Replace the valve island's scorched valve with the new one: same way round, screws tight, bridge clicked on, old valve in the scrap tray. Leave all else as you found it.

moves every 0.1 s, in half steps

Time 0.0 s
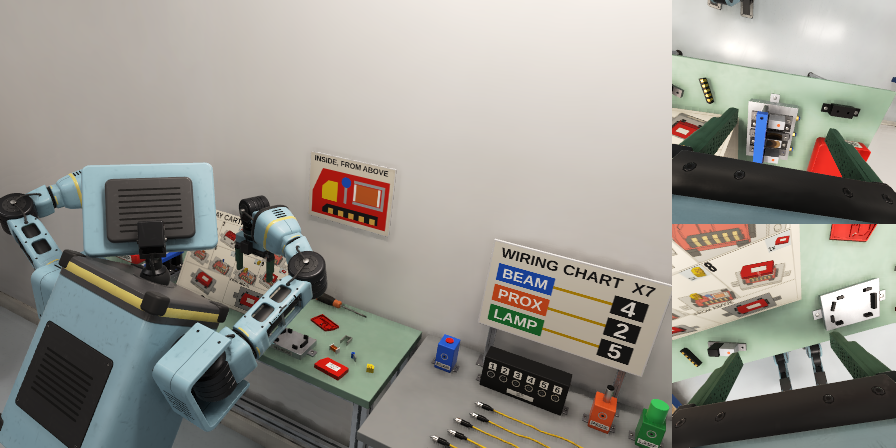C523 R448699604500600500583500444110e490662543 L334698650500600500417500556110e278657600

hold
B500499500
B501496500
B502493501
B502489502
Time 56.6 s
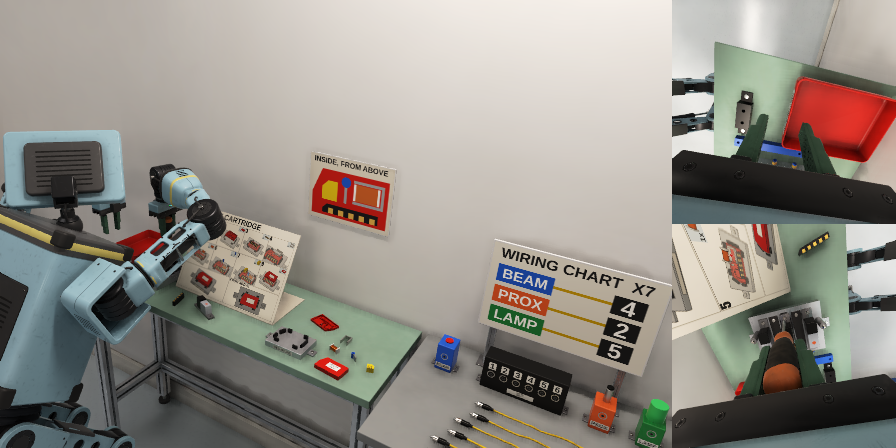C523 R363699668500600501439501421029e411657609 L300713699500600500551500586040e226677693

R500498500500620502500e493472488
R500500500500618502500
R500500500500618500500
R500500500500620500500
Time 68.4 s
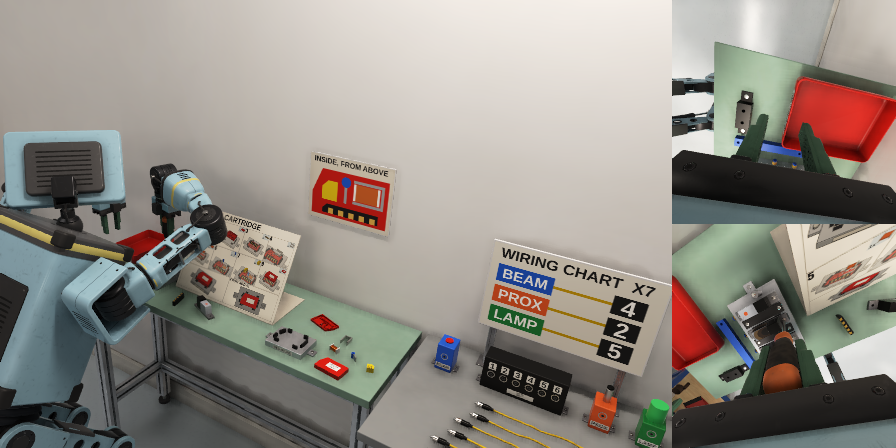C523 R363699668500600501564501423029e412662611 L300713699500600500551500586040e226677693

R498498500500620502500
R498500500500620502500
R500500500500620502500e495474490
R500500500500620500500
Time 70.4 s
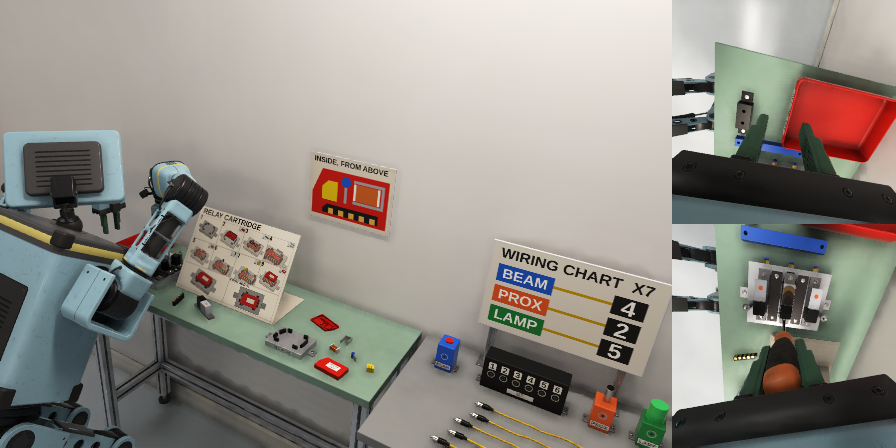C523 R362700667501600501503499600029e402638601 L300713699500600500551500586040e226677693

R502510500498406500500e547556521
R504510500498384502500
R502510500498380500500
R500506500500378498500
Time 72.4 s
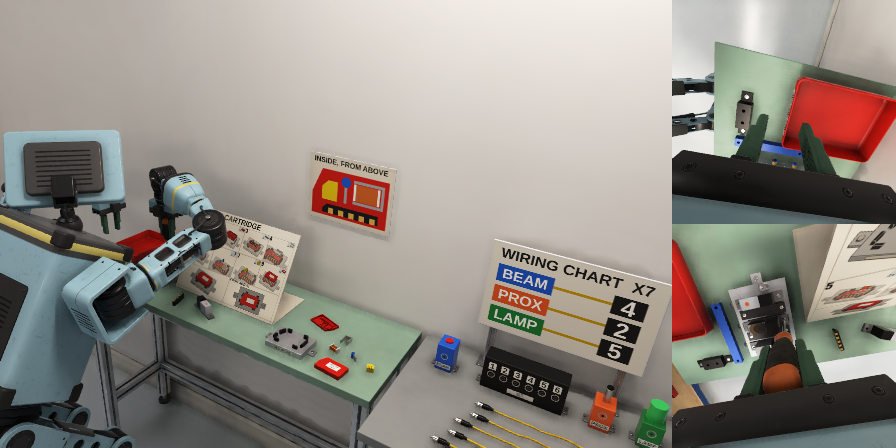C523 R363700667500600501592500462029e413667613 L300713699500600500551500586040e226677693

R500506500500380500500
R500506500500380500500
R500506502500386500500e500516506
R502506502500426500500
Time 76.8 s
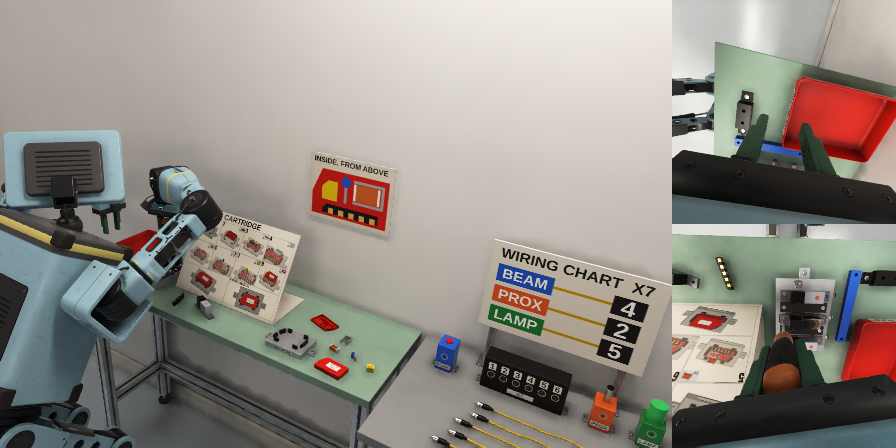C523 R363700667500600501401500516029e409648605 L300713699500600500551500586040e226678693

R500508502500378498500e515534513
R502508502500378500500e513532511
R502508502500378500500e511530511
R502508502500380500500
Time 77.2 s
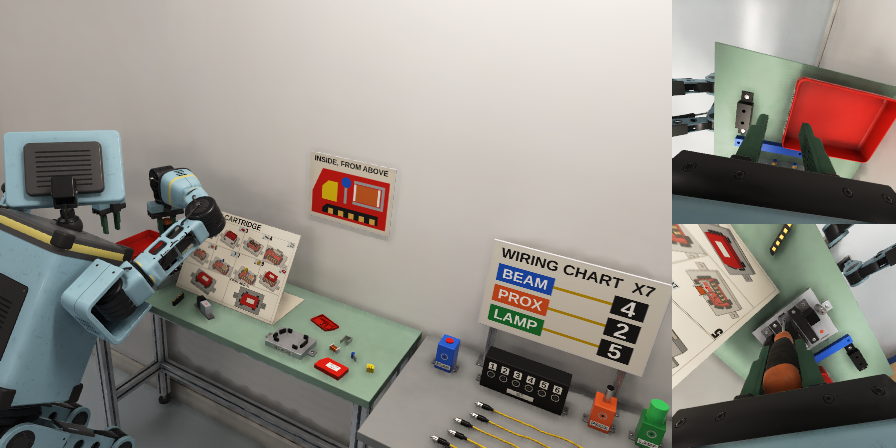C523 R363700667501600501425501433029e411654607 L300713699500600500551500586040e226678693

R500508502500378500500
R500508502500378500500
R500508502500378500500e507530510
R500508502500378502500e508528508
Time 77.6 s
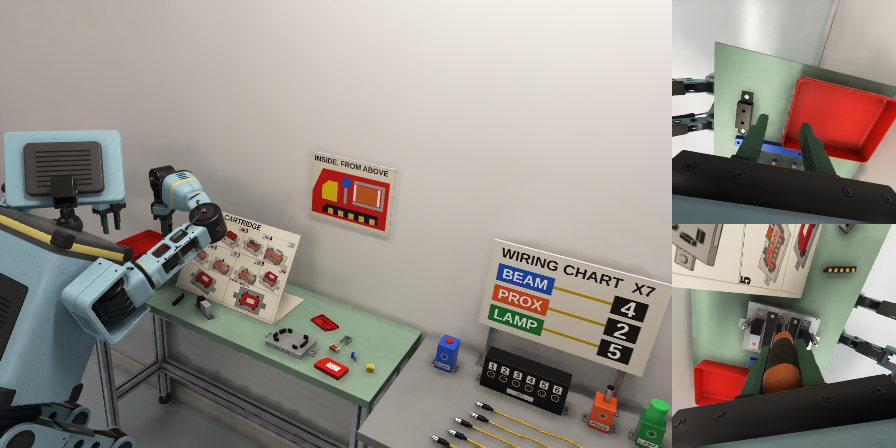C523 R363700667501600501506501400029e412660610 L300713699500600500551500586040e226677693

R500508502500380502500e508526506
R500508502500378500500e506526508
R500508502500378500500e506528508
R500508502500378500500e504524508
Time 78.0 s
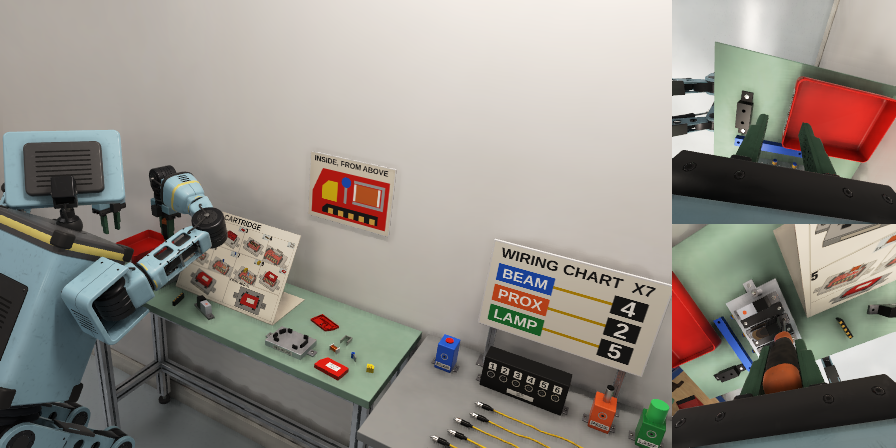C523 R363700667500600501582500442029e413664612 L300713699500600500551500586040e226677693

R500508502500380500500e504522506
R500508502500380500500
R500508502500376500500
R500508502500386500500
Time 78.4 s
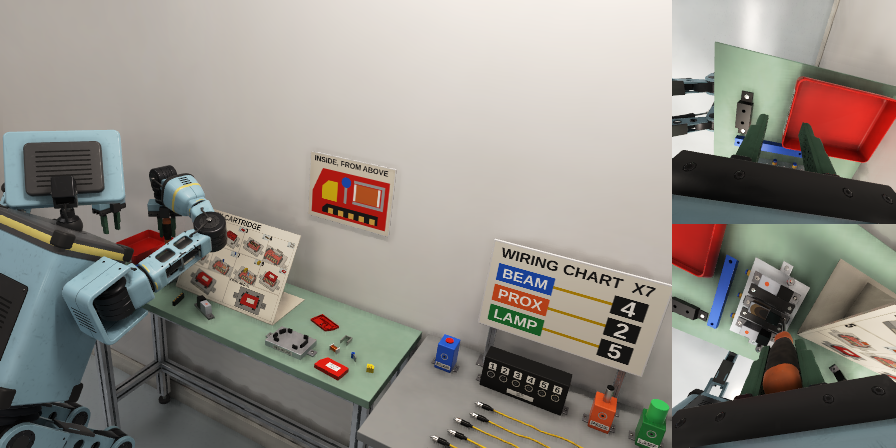C523 R363700667500600501596499527029e413668613 L300713699500600500551500586040e226677693

R502508502500428500500
hold
hold
hold
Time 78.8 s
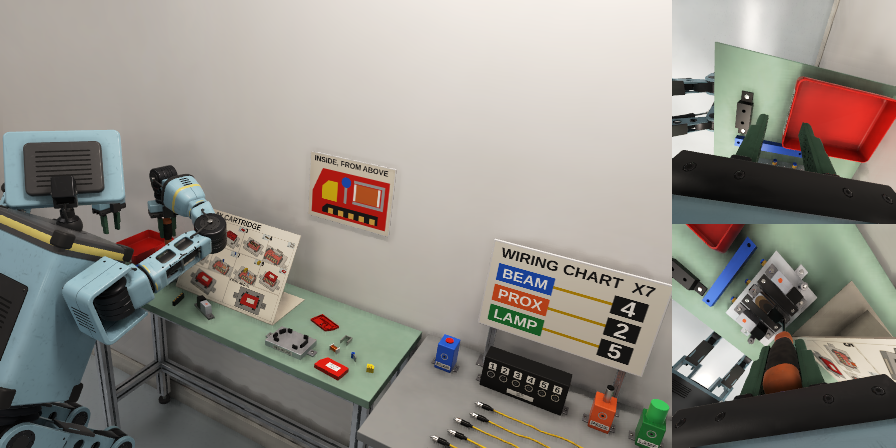C523 R363700667500600501589499546029e413670614 L300713699500600500551500586040e226677693

R500498502e500490496
R500488502500506500500e496476494
R500488500500548502500e498476492
R500494498500594502500e500480492
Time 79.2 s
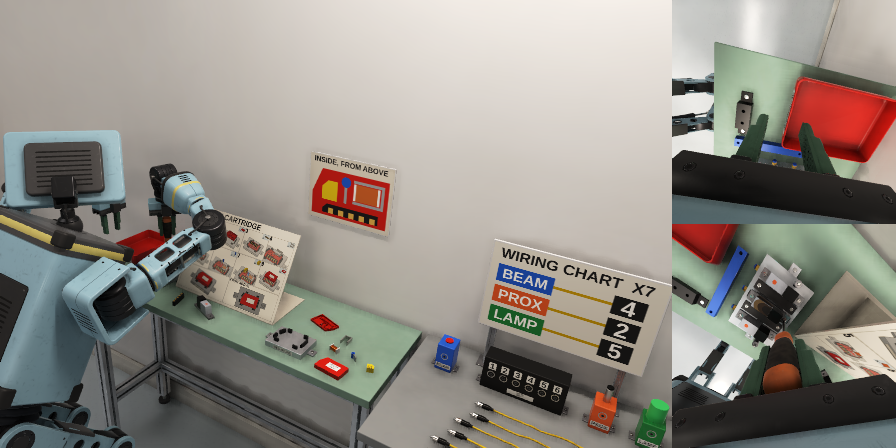C523 R363699667500600501597500524029e413667613 L300713699500600500551500586040e226678693

R502498500500616502500
R502498500500620500500
R500500500500620502500
R498500500500618502500e499478490
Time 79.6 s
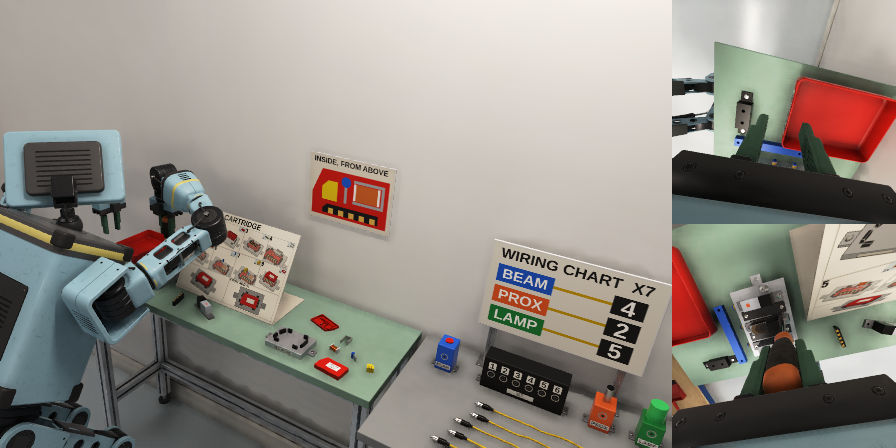C523 R363699667500600501579501439029e413663611 L300713699500600500551500586040e226677693

R500500500500618502500
R500498500500620502500
R500500500500620502500e495474490
R500500498500618502500
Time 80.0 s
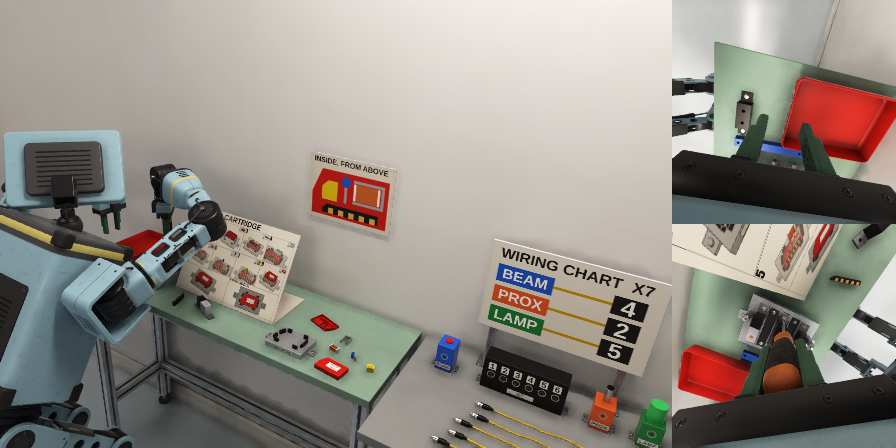C523 R363699668500600501502501400029e412658609 L300713699500600500551500586040e226677693

R500498498500620500500
R500498500500620500500e491472489
R500500500500620502500
R500500500500620502500
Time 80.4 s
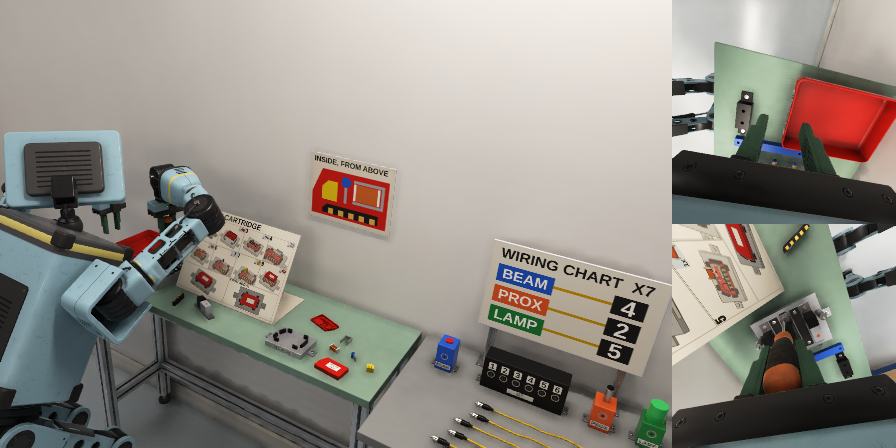C523 R363699667500600501423501437029e410652607 L300713699500600500551500586040e226678693

R500500500500618502500e487470489
R498500500500618502500
R498498500500618500500
R500500500500620500500e483468489
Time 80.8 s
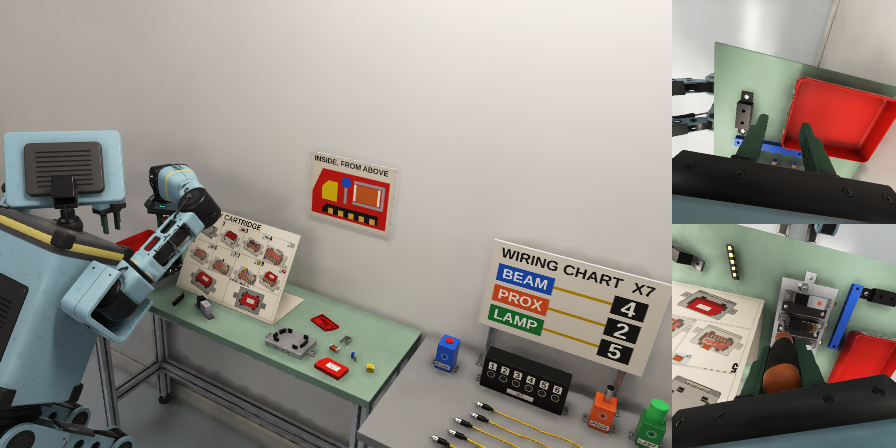C523 R363699667500600501402500520029e407646604 L300713699500600500551500586040e226678693

R502500500500618502500
R500500498500620502500
R500500498500618502500e475466486
R500498500500618500500
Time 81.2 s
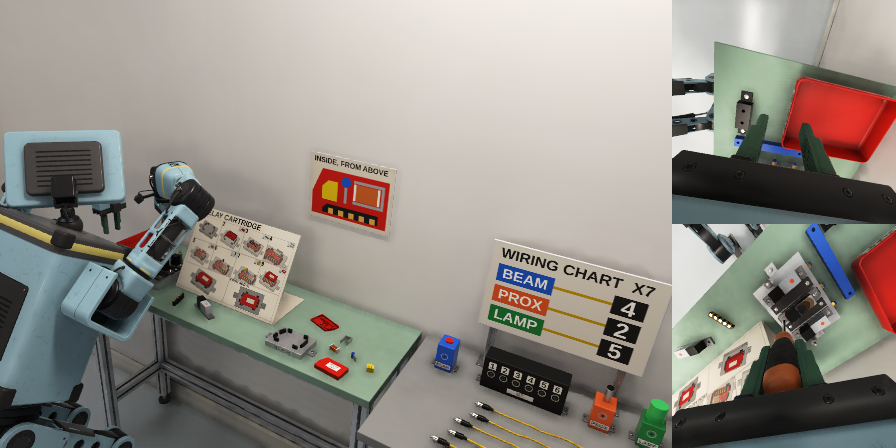C523 R363699667500600501455499589029e403639601 L300713699500600500551500586040e226677693

R500498500500620500500
R500500500500610502500
R500510500500570502500
R500518500500516500500e508510506
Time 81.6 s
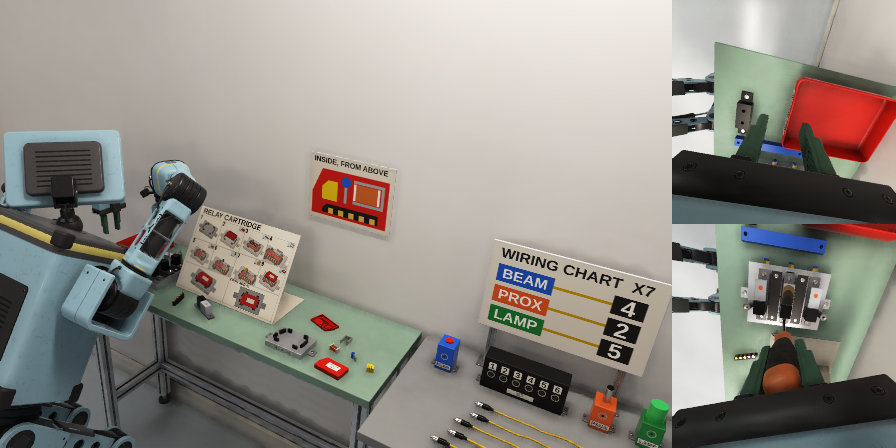C523 R363700667500600501517499599029e398634599 L300713699500600500551500586040e226677693

R498514500500454500500e539546520
R500512500500406500500e547558523
R502512502498384500500e537550518
R502512502498378500500e527540516
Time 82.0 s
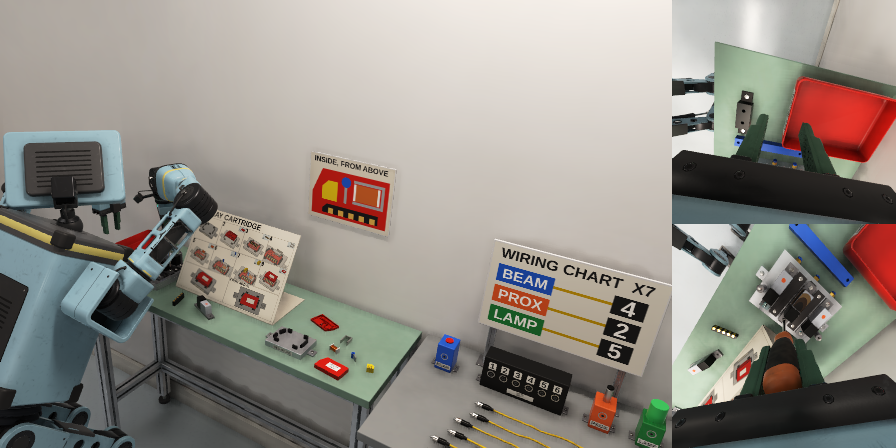C523 R363700667501600501451499587029e405642603 L300713699500600500551500586040e226678693

R502512502498378500500e521536515
R502512500500378500500
R502512500500378500500
R502510502500380500500
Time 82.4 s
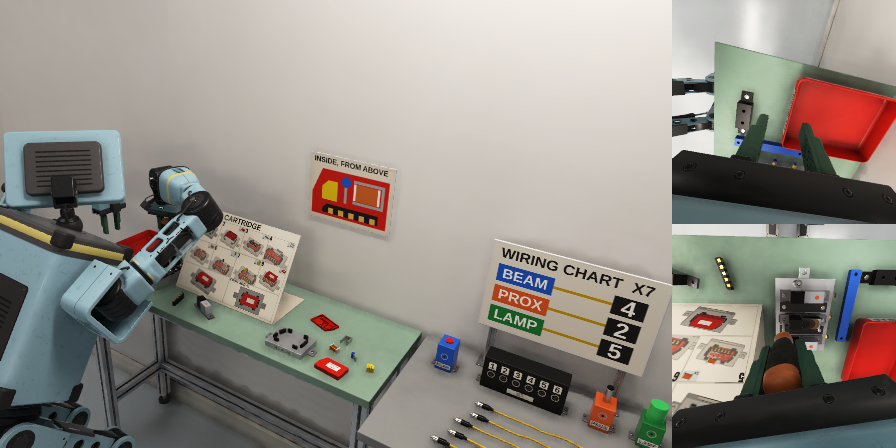C523 R363700667500600501401500517029e409649605 L300713699500600500551500586040e226677693

R502510502500378500500
R500510502500378500500e511530511
R500510502500378498500e510526509
R500510502500378500500e507528512
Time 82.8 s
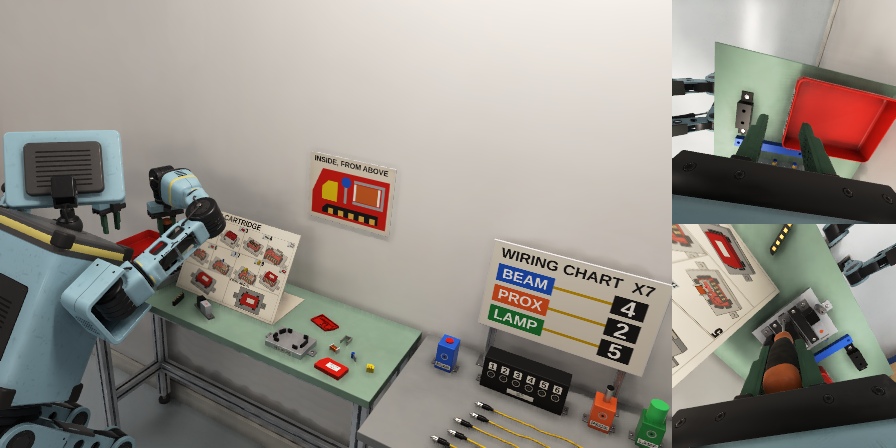C523 R363700667501600501426501433029e411655608 L300713699500600500551500586040e226677693

R502508502500378500500e509530511
R502508502500378500500e509532511
R500508502500378500500e510532509
R500508502500380500500e505528510
